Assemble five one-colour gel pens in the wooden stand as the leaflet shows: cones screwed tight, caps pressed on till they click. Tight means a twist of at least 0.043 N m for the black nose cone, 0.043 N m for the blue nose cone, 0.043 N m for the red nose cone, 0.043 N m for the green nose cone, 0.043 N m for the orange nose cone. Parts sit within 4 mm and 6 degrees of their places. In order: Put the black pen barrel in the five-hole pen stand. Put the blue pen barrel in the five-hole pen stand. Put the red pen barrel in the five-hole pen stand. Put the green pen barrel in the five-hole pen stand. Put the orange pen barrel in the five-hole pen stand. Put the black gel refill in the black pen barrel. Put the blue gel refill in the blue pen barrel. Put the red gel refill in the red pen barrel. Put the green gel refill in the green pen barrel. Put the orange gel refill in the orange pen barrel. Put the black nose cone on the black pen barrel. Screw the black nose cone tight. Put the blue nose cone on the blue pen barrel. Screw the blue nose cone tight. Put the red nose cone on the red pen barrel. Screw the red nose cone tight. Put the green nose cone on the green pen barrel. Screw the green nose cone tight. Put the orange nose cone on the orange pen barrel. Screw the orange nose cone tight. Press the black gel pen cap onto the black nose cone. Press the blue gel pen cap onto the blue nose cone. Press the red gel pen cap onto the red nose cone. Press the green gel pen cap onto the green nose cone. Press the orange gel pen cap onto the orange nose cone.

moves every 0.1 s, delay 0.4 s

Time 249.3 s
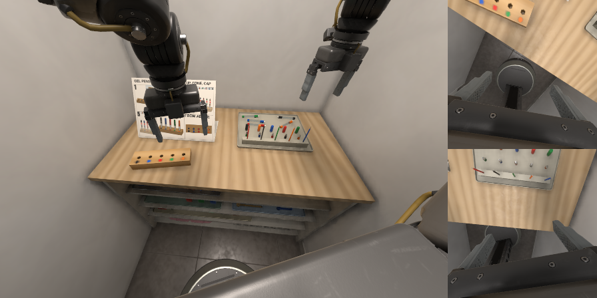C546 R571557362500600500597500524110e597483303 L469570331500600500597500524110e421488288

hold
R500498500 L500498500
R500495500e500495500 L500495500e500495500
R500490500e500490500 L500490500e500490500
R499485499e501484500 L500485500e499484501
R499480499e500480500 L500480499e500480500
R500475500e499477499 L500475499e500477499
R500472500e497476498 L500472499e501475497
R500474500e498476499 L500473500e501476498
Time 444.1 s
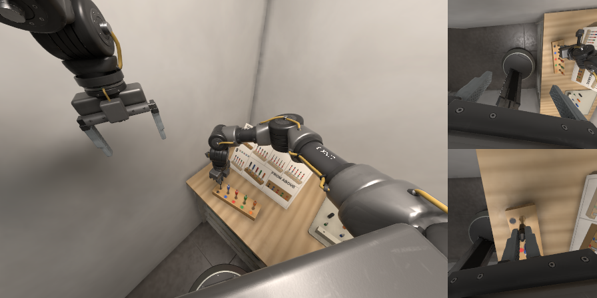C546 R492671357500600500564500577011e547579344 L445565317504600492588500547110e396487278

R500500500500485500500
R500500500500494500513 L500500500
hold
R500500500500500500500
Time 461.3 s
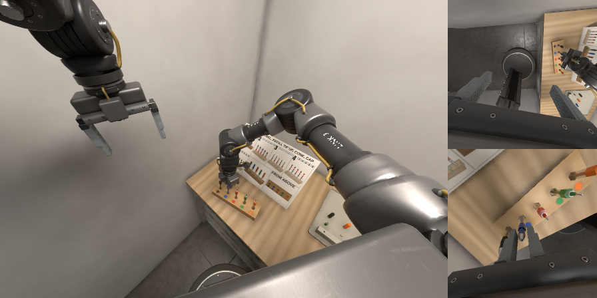C546 R503669350501600501563500423019e550561347 L445565317504600492588500547110e397486278

R500500500500500500489
hold
hold
hold
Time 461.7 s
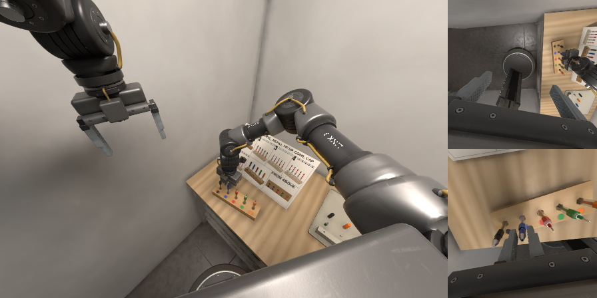C546 R503669350501600501578500438019e550561347 L445565317504600492588500547110e396487278

R500500499500512500500
R500500499500534500497
R500500500500551500500
R500500500500557500500
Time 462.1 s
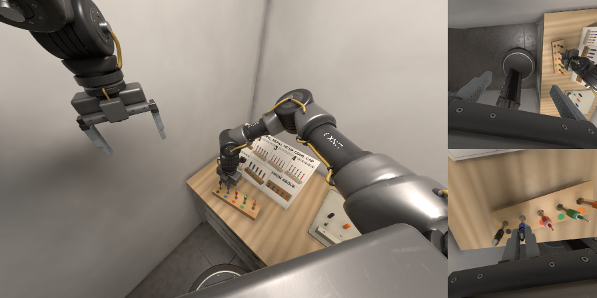C546 R503669350501600501578500438011e550561347 L445565317504600492588500547110e396487278

R500500500500558500500
R500500499500559500500
R500501499500558500500
R500501500500559500500
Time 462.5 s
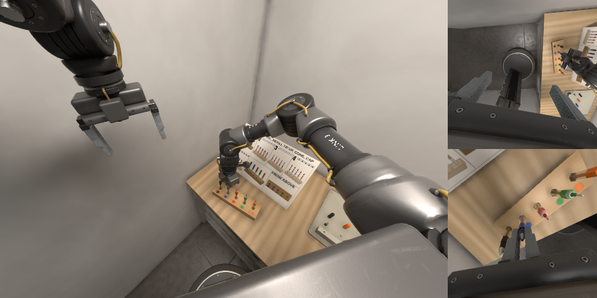C546 R503669350501600500530500404011e552565347 L445565317504600492588500547110e396487278

R500500500500558500500
R500500499500558500500
R500500499500558500500e505509498
R500501500500558500500e502504499
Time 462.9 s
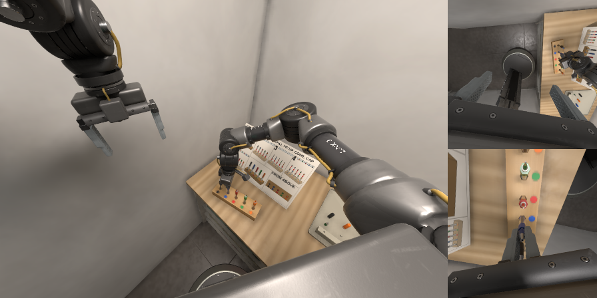C546 R503669350501600500459500409011e555570347 L445565317504600492588500547110e396487278

R500501500500558500500e500501500
R500500499500557500500
R500500499500558500500e501501500
R500500500500559500500
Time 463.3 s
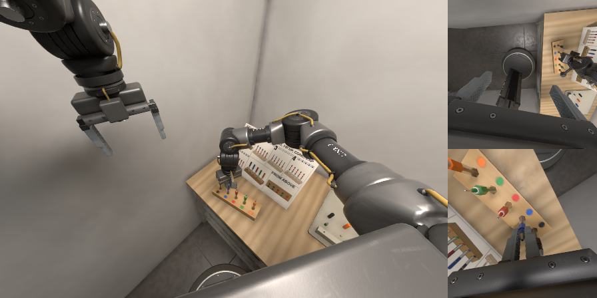C546 R503670350500600499402500478011e557575346 L445565317504600492588500547110e396487278

R500500500500558500500e500498500
R500500499500558500500e500500500
R499500500500559500500e498496501
R500501500500559500500
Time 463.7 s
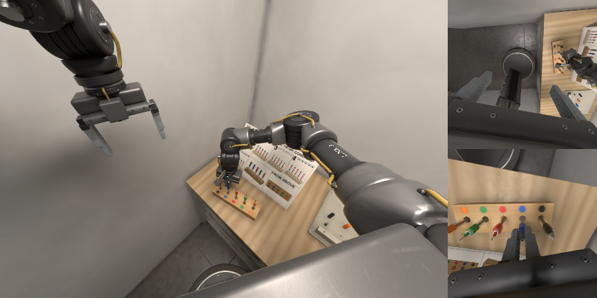C546 R503670350499600500417500556011e558576345 L445565317504600492588500547110e396486278

R500500500500558500500e500499500
R500500500500558500500e500499500
R500500500500558500500e500499500
R500501500499559500500e500500500
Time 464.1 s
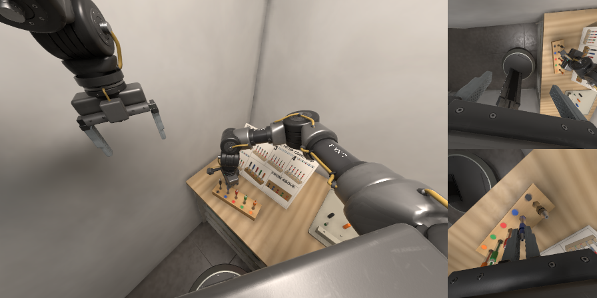C546 R503670350499600500474500597011e558576346 L445565317504600492588500547110e396487278

R500500500500546500500
R500500500500524500500
hold
hold
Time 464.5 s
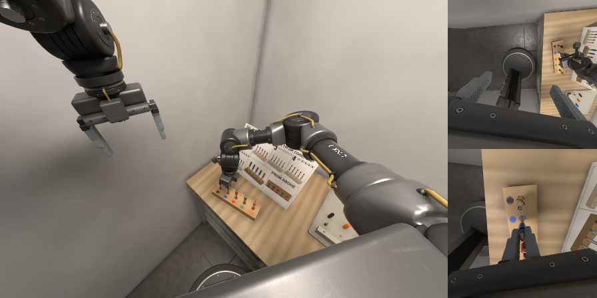C546 R503670350500600501561500579011e558576345 L445565317504600492588500547110e396487278

R500500499500500500500
hold
hold
R500500500500500500508
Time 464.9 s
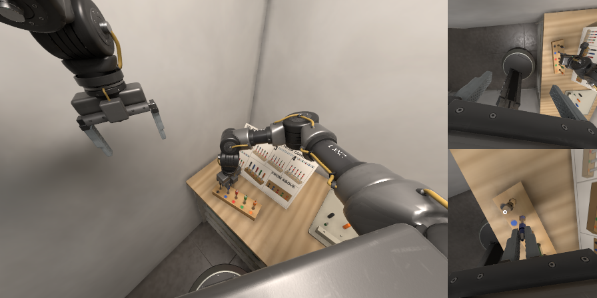C546 R503670350500600501576500565011e558577345 L445565317504600492588500547110e396487278

hold
hold
hold
R500500500500496500500
R499500500500477500500
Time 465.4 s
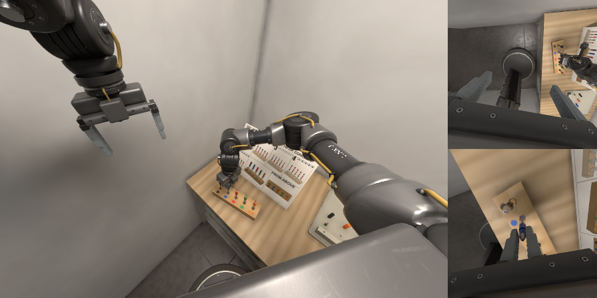C546 R503670350500600501577499564019e558577345 L445565317504600492588500547110e396487278

R499500500500456500500e498490502
R500500500500444500500
R500499500500443500500e495485503
R500499499500443500500
R500499499500442500500
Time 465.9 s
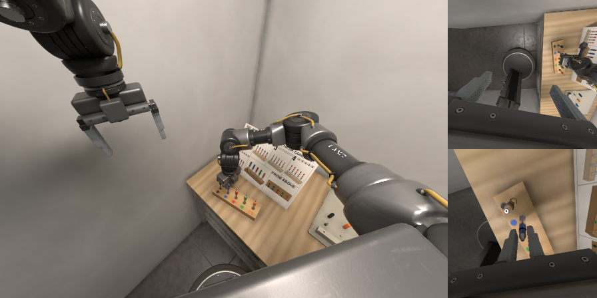C546 R503670350499600501562500579019e557575346 L445565317504600492588500547110e396487278

R500500499500441500500e493486502
R500500501500442500500
R500500500500442500500
R501500500500442500500
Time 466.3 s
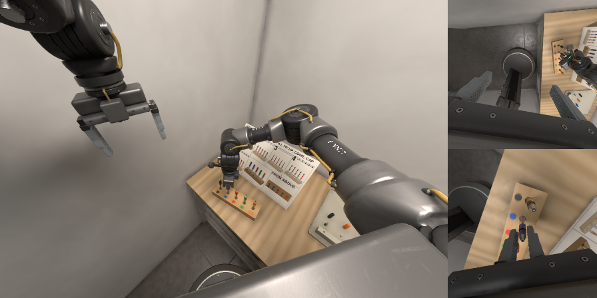C546 R503670350499600501497499600019e556571347 L445565317504600492588500547110e396487278

R501500499500442500500e489485501
R500499500500442500500e494492500
R500499500500442500500
R500500500500441500500e499502500
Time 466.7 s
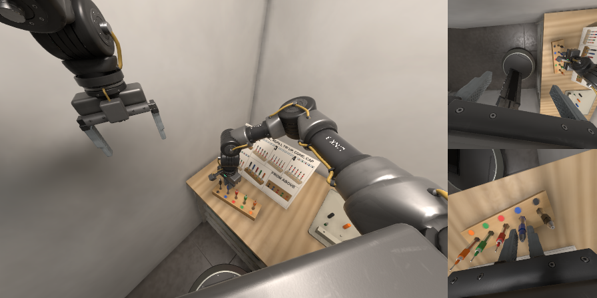C546 R503670350499600500424500565019e553566347 L445565317504600492588500547110e396487278

R500500500500442500500
R500500500500441500500e500501500
R500499501500442500500e500502500
R501501499500442500500
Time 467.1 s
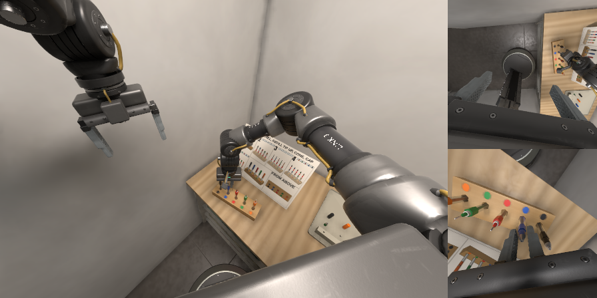C546 R503671350500600499402500479019e550563347 L445566317504600492588500547110e396487278

R500500500500442500500e499501500
R500499500500442500500
R500500500500441500500e502504500
R500500500500441500500
